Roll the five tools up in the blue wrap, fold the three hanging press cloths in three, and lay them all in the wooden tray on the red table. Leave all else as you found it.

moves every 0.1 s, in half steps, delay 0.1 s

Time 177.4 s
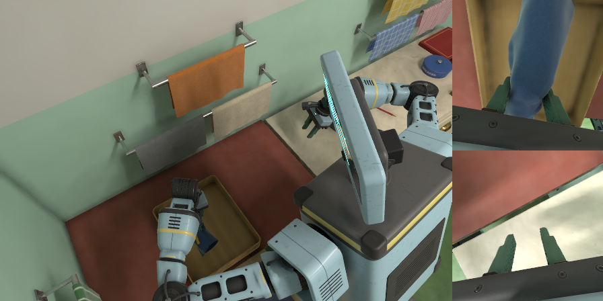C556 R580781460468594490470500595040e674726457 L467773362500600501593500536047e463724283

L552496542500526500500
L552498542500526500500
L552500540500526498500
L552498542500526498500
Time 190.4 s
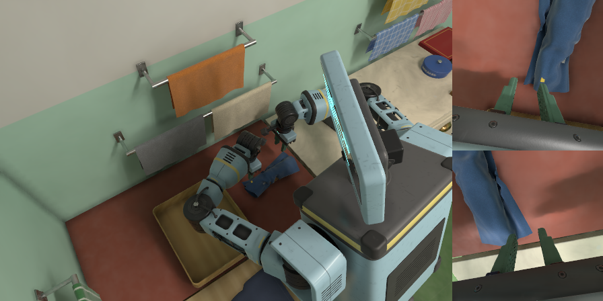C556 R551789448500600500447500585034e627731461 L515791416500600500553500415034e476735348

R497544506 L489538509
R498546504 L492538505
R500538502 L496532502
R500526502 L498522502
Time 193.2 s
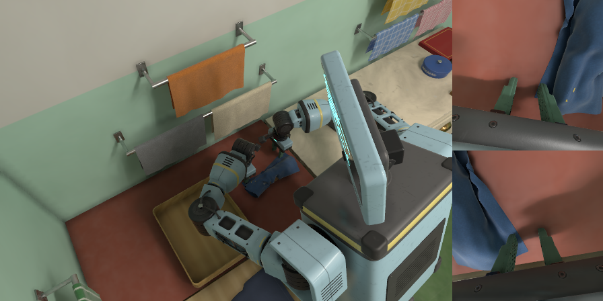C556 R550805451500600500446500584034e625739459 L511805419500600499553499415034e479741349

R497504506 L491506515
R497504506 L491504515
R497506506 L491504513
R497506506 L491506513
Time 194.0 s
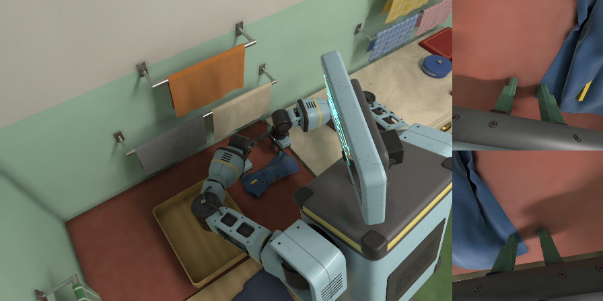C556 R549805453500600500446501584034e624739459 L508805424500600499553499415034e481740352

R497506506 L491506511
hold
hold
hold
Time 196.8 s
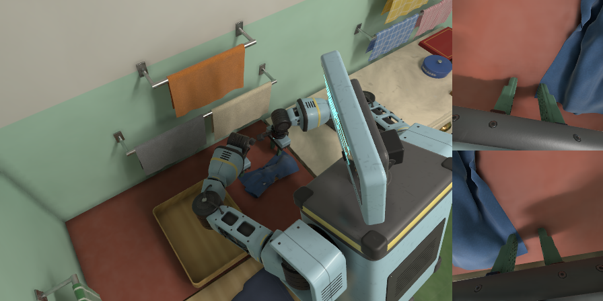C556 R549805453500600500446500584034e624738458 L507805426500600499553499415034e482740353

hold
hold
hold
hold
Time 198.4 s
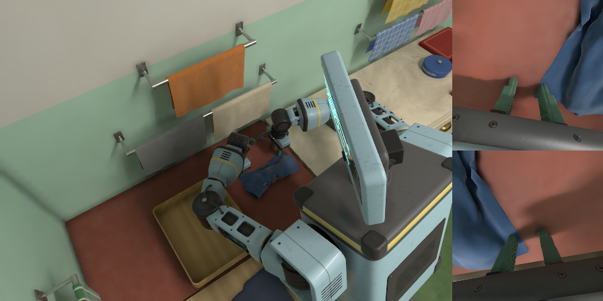C556 R549805453500600500446500584034e624738458 L507805426500600499553499415034e482740353

hold
hold
hold
hold
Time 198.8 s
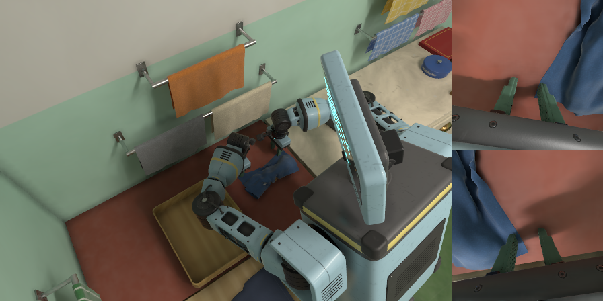C556 R549805453500600500446500584034e624738458 L507805426500600499553499415034e482740353

hold
hold
hold
hold
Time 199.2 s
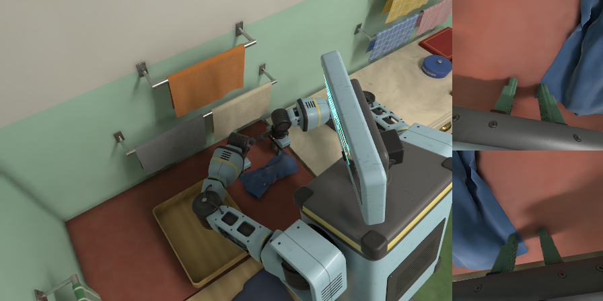C556 R549805453500600500446500584034e624738458 L507805426500600499553499415034e482740353

hold
hold
hold
hold
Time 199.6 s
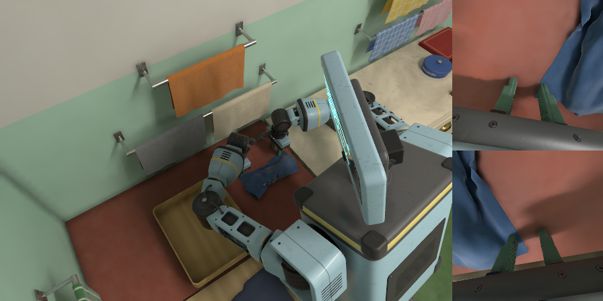C556 R549805453500600500446500584034e624738458 L507805426500600499553499415034e482740353

hold
hold
hold
hold
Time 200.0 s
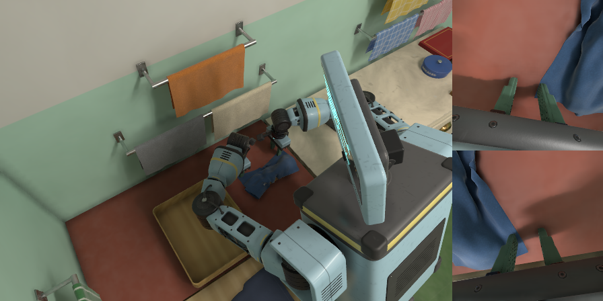C556 R549805453500600500446500584034e624738458 L507805426500600499553499415034e482740353

hold
hold
hold
hold
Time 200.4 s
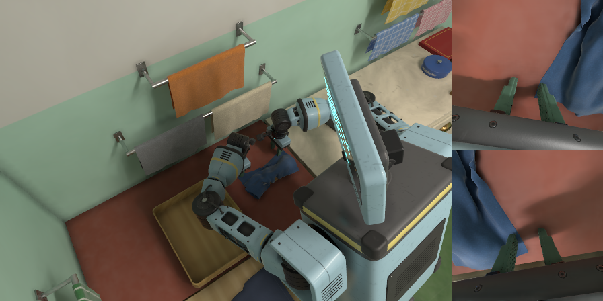C556 R549805453500600500446500584034e624738458 L507805426500600499553499415034e482740353

hold
hold
hold
hold
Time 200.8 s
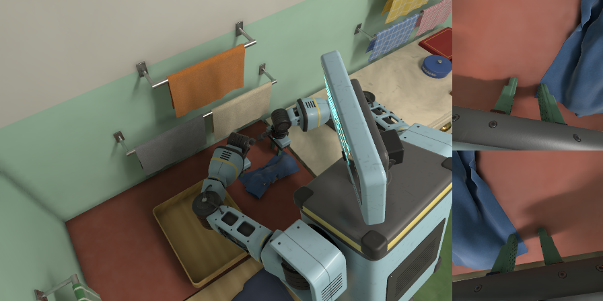C556 R549805453500600500446500584034e624738458 L507805426500600499553499415034e482740353

hold
hold
hold
hold
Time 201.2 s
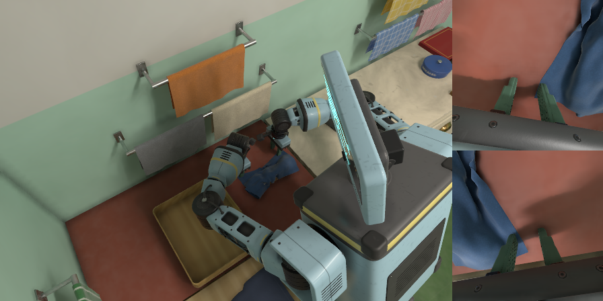C556 R549805453500600500446500584034e624738458 L507805426500600499553499415034e482740353

hold
hold
hold
hold
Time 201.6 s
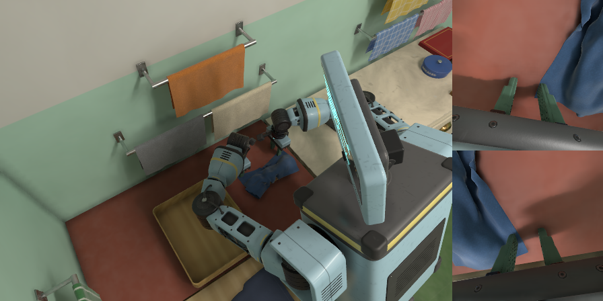C556 R549805453500600500446500584034e624738458 L507805426500600499553499415034e482740353

hold
hold
hold
hold
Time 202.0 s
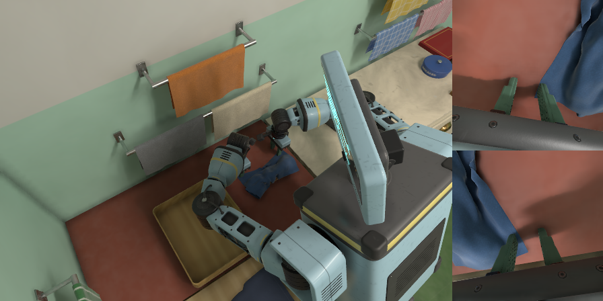C556 R549805453500600500446500584034e624738458 L507805426500600499553499415034e482740353

hold
hold
hold
hold
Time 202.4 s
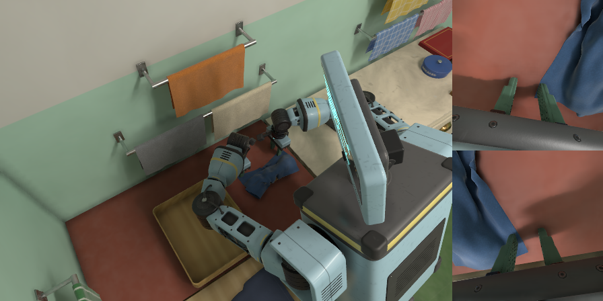C556 R549805453500600500446500584034e624738458 L507805426500600499553499415034e482740353

hold
hold
hold
hold
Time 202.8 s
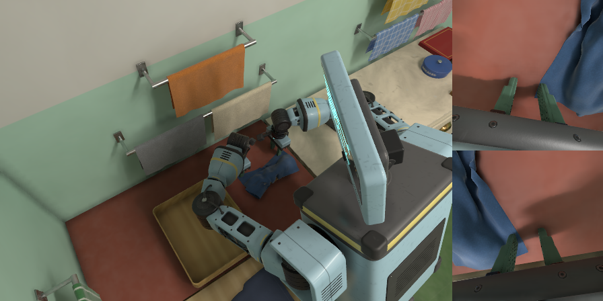C556 R549805453500600500446500584034e624738458 L507805426500600499553499415034e482740353

hold
hold
hold
hold
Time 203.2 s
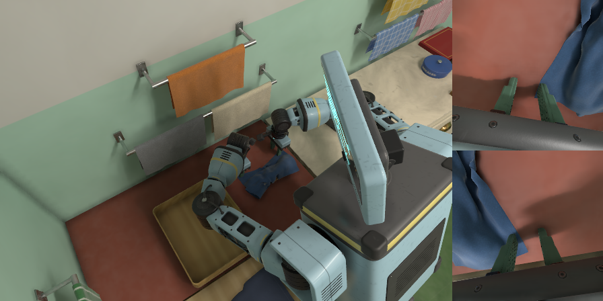C556 R549805453500600500446500584034e624738458 L507805426500600499553499415034e482740353

hold
hold
hold
hold
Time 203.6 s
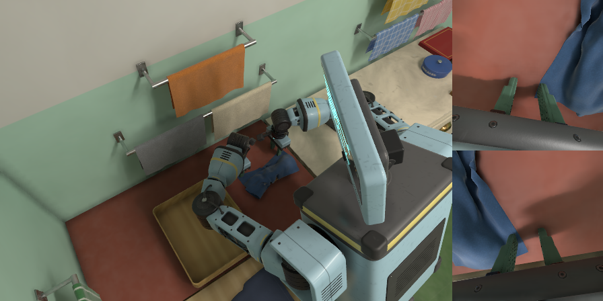C556 R549805453500600500446500584034e624738458 L507805426500600499553499415034e482740353

hold
hold
hold
hold
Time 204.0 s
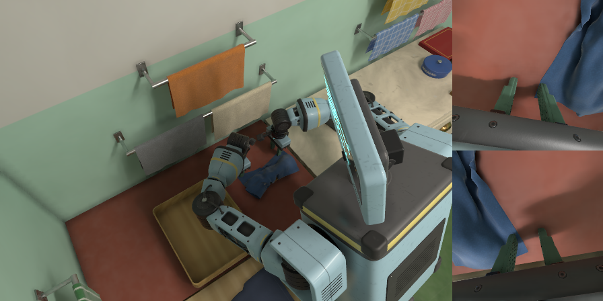C556 R549805453500600500446500584034e624738458 L507805426500600499553499415034e482740353

hold
hold
hold
hold
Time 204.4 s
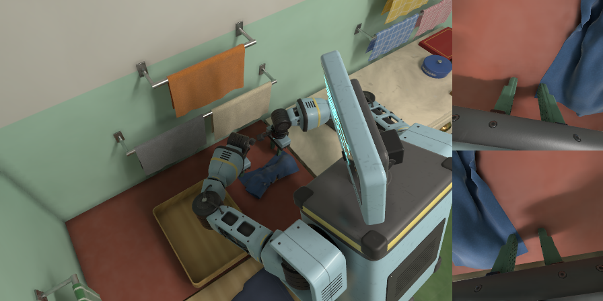C556 R549805453500600500446500584034e624738458 L507805426500600499553499415034e482740353

hold
hold
hold
hold
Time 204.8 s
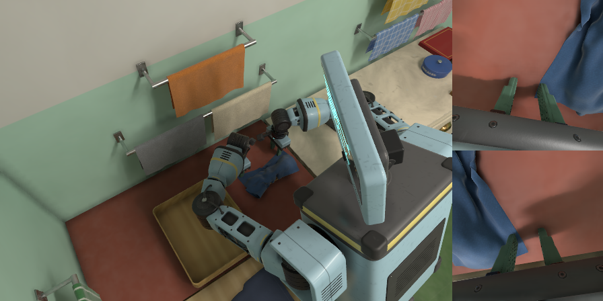C556 R549805453500600500446500584034e624738458 L507805426500600499553499415034e482740353

hold
hold
hold
hold
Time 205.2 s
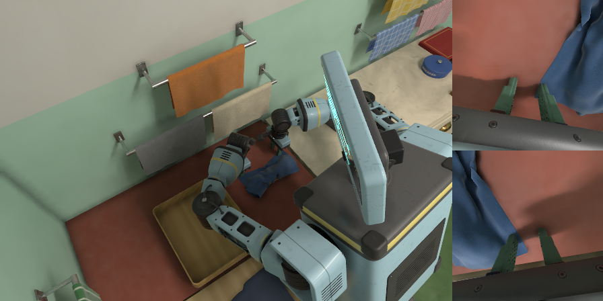C556 R549805453500600500446500584034e624738458 L507805426500600499553499415034e482740353

hold
hold
hold
hold
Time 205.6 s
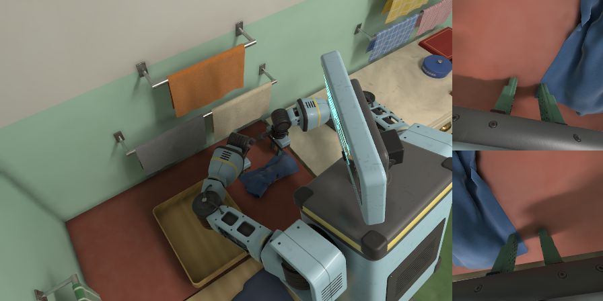C556 R549805453500600500446500584034e624738458 L507805426500600499553499415034e482740353

hold
hold
hold
hold
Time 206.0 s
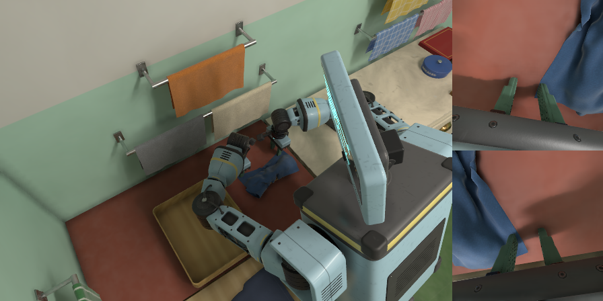C556 R549805453500600500446500584034e624738458 L507805426500600499553499415034e482740353

hold
hold
hold
hold
hold
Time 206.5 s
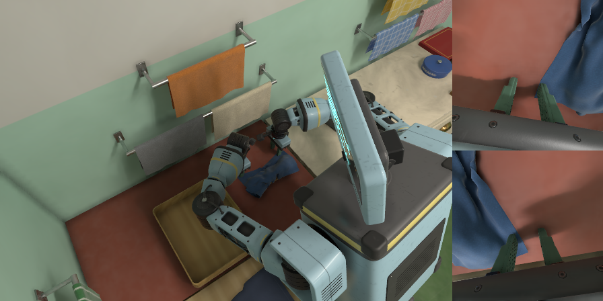C556 R549805453500600500446500584034e624738458 L507805426500600499553499415034e482740353

hold
hold
hold
hold
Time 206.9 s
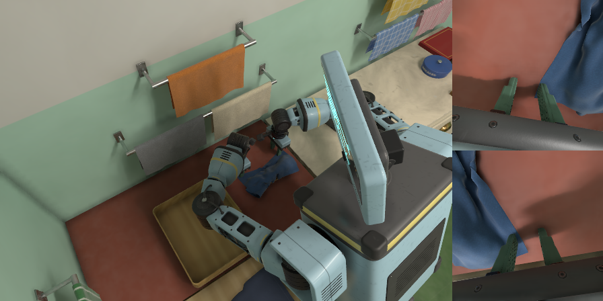C556 R549805453500600500446500584034e624738458 L507805426500600499553499415034e482740353

hold
hold
hold
hold
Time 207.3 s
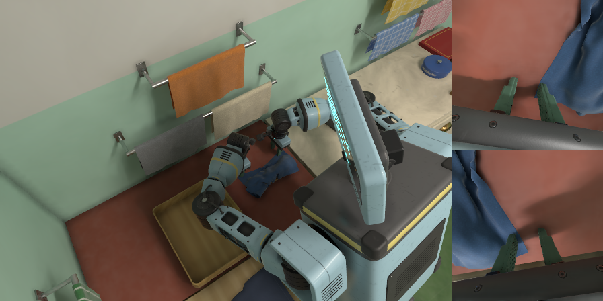C556 R549805453500600500446500584034e624738458 L507805426500600499553499415034e482740353

hold
hold
hold
R500498500502500502500 L500498498502500502500
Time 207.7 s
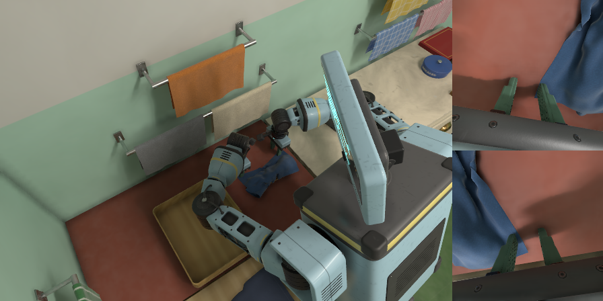C556 R549805453500600500446500584034e624738458 L507805426500600499553499415034e482740353

R500492498 L502490496
R503488494 L503488492
R507490487500502500497 L509490485502500500497
R512494481 L514496479
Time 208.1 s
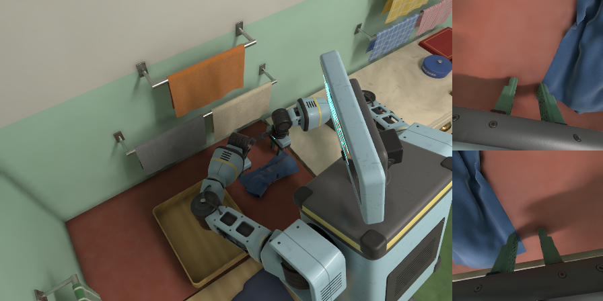C556 R549803452499600501447499585034e625738459 L508803424499600501553501415034e480739351

R516498475500500500500 L516498475
R516500475 L516500475
R512502479 L514502477
R509506487 L511508483
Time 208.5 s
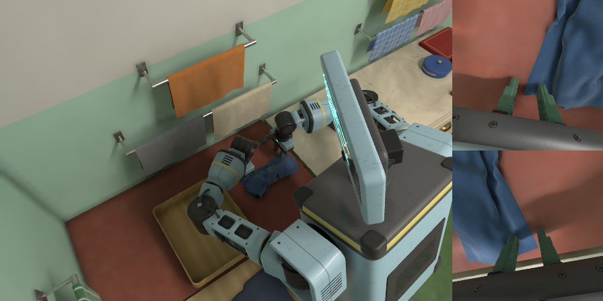C556 R552803447499600501447499585031e628739459 L511803419500600501553501415031e478740348

R505510494 L505510492
R502508498 L502508498
hold
L500500500498500500497
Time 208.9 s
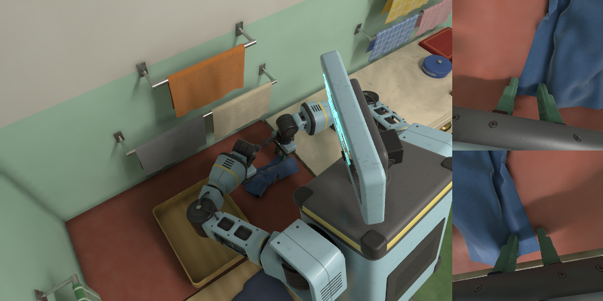C556 R553804446499600501447499585031e628739459 L512804417500600501553501415031e478740347

L502500500498500500509
L500500500500500500500
hold
hold
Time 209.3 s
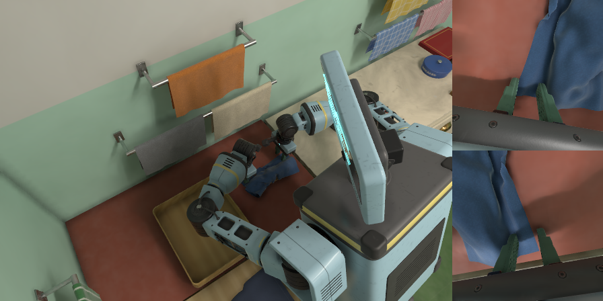C556 R553804446499600501447499585031e628739459 L512804417500600501553501415030e478740347

hold
hold
hold
R500502498 L502502500
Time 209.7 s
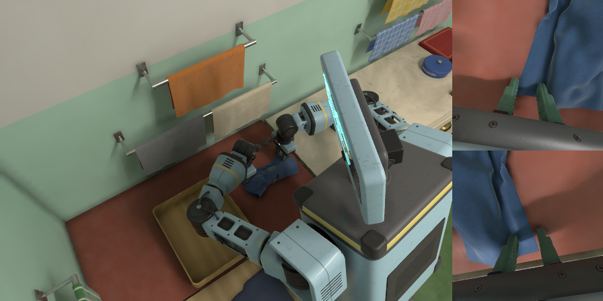C556 R553804446499600501447499585031e628739459 L512804417500600501553501415030e478740347

R500504498 L502504500
L502504500
R500504500 L502502500
hold
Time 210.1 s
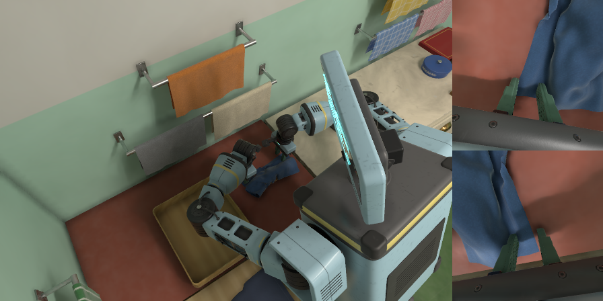C556 R553804446499600501447499585031e628739459 L512805417500600501553501415030e478741347

hold
hold
hold
hold
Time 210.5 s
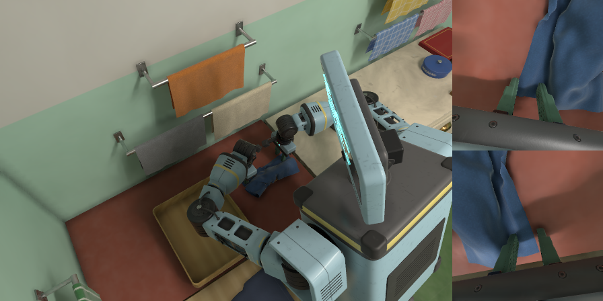C556 R553805445499600500447499585031e628740459 L513805417500600501553501415030e478741347

R500502500 L500502500
R500504500 L500506500
R500506500 L500508500
R500508500 L500508500
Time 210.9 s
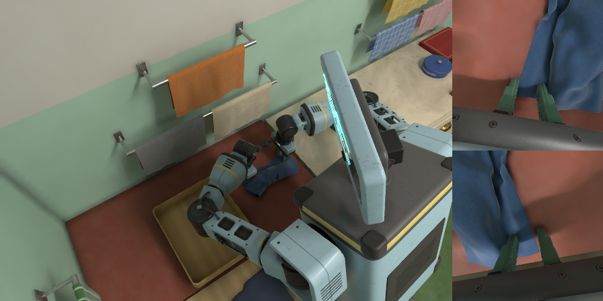C556 R553805445500600500447499585031e628740459 L513805417500600501553501415030e478741347

L500510500498500498500
R500508500500500498494 L500508500498500498495
R502506498 L500508498
R502506498500500500492 L502508496500500500495
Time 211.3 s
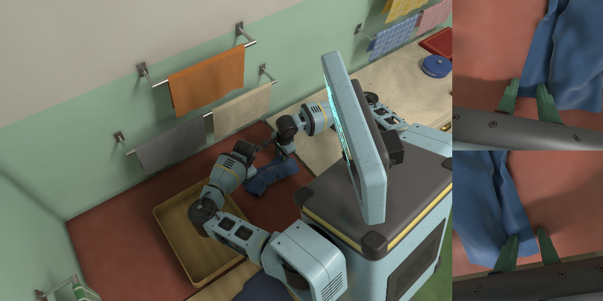C556 R553805445500600500447500585025e628740459 L513805417500600500553500415025e478741347

R504506498 L503506494
R504506496500500500494 L503506494498500500496
R504506496 L503508494
R504506496500500500497 L503508494500500500495
